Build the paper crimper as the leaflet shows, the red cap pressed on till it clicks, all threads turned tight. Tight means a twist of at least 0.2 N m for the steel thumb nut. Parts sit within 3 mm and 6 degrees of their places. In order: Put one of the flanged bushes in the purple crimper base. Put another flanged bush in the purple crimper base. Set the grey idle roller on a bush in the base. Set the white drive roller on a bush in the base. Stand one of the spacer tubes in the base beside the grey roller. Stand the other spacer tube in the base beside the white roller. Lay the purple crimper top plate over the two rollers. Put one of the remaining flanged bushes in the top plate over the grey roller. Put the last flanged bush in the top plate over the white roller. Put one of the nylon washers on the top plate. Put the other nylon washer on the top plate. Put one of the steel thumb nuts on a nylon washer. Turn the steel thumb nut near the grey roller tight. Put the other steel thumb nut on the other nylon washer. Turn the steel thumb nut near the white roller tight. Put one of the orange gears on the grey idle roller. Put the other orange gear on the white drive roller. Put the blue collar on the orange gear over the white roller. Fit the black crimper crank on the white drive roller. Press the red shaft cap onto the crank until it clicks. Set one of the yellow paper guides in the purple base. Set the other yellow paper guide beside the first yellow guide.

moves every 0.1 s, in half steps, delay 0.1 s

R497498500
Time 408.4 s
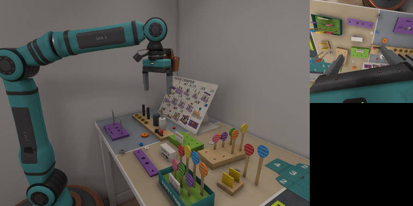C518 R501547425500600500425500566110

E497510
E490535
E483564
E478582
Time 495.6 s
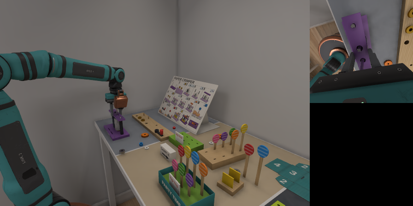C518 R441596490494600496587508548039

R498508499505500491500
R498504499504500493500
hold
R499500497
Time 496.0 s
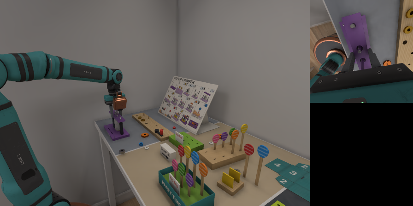C518 R441598490499600499587502549039

hold
hold
R499500497500500500510
R498500499500500500508
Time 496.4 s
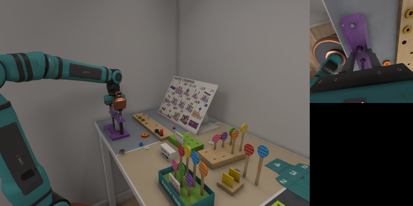C518 R441598490499600500587501549039

hold
hold
hold
hold
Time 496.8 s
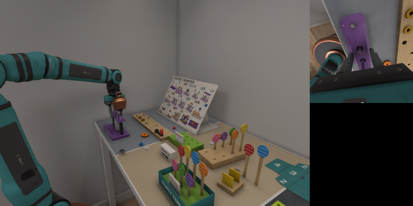C518 R441598490499600500587501549047

R499484497
R499468497
R499444497
R500426500
R500416500
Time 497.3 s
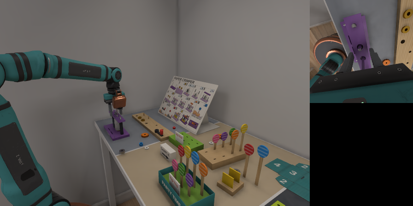C518 R441594490499600500587501549047

R500418500
R507432504500498500500
R517450510500494500500
R538466526500484500500
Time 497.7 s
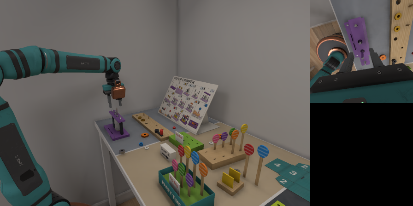C518 R441581490499600500587501549047

R558478540500476500488
R574488551500466500500
R581492555500460500500
R579498555501458498500
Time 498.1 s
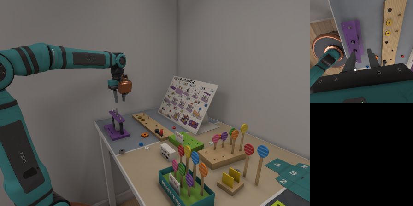C518 R449577496499600499581501559035

R573500550501460498500
R565506544501462499500
R560512539501464499500
R553522537502466499500
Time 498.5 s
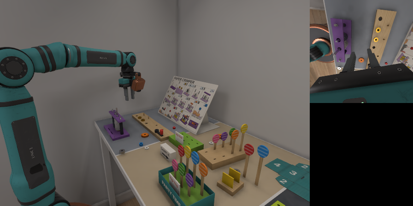C518 R463577505499600499563501578035

R548528533500468500500
R541538527500470500500
R537544524500470500500
R531554522502470499500
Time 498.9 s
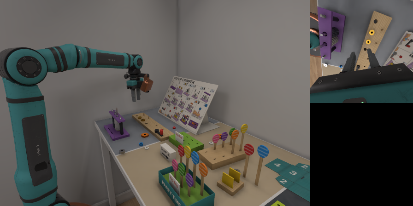C518 R470582511499600499550501587035

R527562518502472499500
R522574514502474499500
R517580510502476499500
R512584508
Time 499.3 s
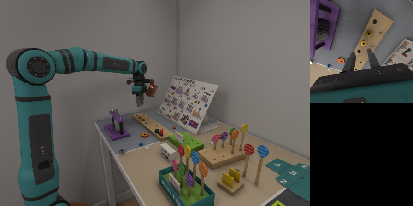C518 R475592514500600500535500594035

R508580504499492498500
R502564501
R500546500
R499526498
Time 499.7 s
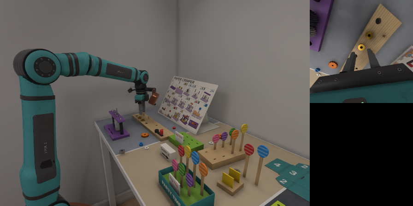C518 R477605515500600500528500596035

R499512498
hold
hold
hold
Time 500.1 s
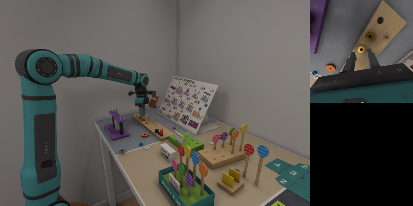C518 R477609515500600500528500596035

R499506498
R499516498
R499528498
R499534498
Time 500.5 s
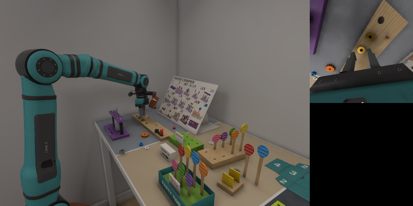C518 R477611515500600500528500596035

R499532498
R499524498
hold
R499504498
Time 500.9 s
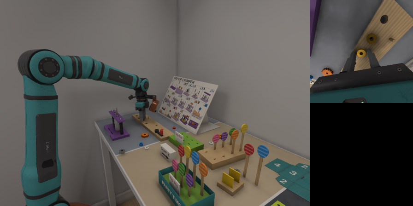C518 R477616515500600500528500596035

hold
R499498498500500500483
hold
hold
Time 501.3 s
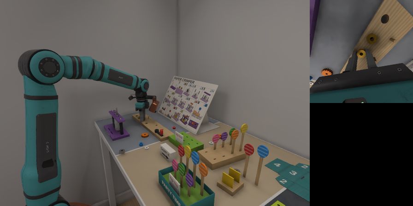C518 R477616515500600499528500596025

hold
R500498500502500499492
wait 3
R498486499
R498470499
